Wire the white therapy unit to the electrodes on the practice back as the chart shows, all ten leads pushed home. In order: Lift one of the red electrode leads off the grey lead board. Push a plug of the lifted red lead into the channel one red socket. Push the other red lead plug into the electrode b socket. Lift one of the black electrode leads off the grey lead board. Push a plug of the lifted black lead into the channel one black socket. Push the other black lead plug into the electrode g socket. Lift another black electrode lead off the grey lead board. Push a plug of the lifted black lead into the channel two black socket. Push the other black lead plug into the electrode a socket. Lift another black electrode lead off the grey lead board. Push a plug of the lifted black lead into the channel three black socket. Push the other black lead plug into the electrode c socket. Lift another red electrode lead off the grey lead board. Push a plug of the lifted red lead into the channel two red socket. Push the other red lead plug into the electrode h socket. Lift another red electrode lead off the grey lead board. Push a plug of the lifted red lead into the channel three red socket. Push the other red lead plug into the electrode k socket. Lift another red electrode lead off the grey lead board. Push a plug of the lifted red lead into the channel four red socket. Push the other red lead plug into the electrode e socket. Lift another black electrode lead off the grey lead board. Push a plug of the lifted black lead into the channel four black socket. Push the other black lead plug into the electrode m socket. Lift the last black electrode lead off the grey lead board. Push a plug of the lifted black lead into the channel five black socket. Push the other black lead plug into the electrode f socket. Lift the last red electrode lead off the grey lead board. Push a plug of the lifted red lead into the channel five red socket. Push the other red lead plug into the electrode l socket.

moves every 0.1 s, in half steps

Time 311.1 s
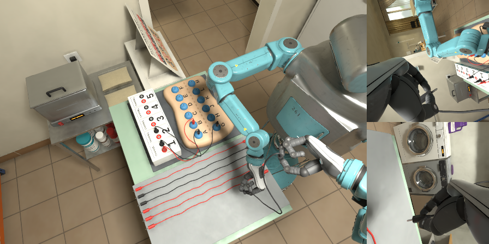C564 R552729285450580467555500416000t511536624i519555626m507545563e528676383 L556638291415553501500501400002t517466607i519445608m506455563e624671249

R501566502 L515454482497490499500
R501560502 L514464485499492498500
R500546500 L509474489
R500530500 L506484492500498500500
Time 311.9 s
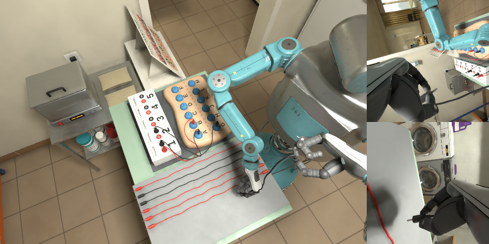C564 R552743286450580467555500416000t511536624i519555626m507545563e529687383 L559629287416554494507500400002t517466607i519445608m506455563e625663249

hold
hold
Rt503510497i500489496
Rt500499500i500501500
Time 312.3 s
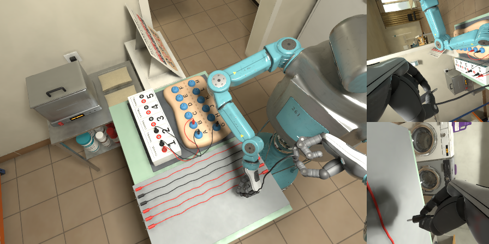C564 R552743286450580467555500416000t511536624i519555626m507545563e529687383 L559629286416554494507500400002t517466607i519445608m506455563e625663249

hold
Rt500499500i500502500
Rt500498500i500501500
Rt500497500i500503500
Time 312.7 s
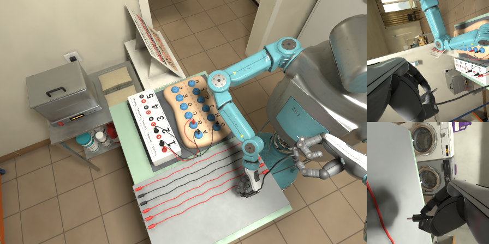C564 R552743286450580467555500416003t511533624i519558626m507545563e529687383 L559629286416554494507500400002t517466607i519445608m506455563e625663249

Rt502491500i499510499m500499505
Rt503491500i497510499m500498507
Rt503494500m500498507
Rt502498500m499500506
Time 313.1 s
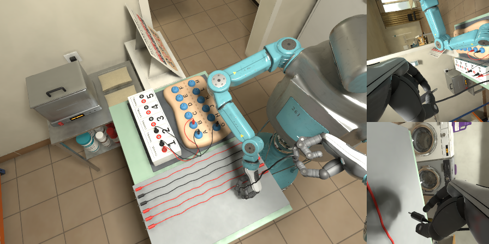C564 R552743286450580467555500416016t513525624i517567625m507543569e529687383 L559629286416554494507500400002t517466607i519445608m506455563e625663249

Rt502501500i499501500m499500505
Ri499500500
hold
hold
